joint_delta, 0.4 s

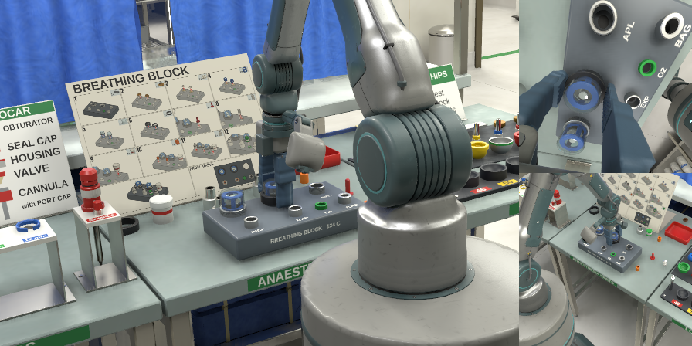R joints -1 31 119 1 31 -96, 497 11 62, -1 1 -100, -99 -11 1, 59. Torso joints 161. Base. Camera -941 559 673, 89 -31 -34, -35 -93 -6

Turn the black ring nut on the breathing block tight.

R499498503500497507494 B500500500
